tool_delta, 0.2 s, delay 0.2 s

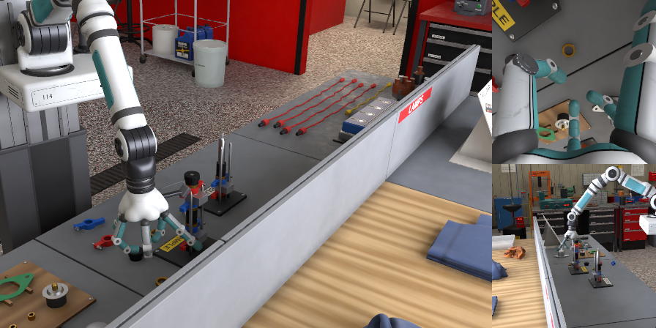R -182 740 1044, 8 100 -6, -42 -2 -90, 41, tips 0 -30 132, 110 -36 132, 16 22 132, -16 23 132, -113 -37 129. Camera 1670, 2 44 90, 100 -5 0

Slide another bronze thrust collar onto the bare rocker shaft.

R510472558503489486501t500501500i504499496m501501500r499501500l500500501
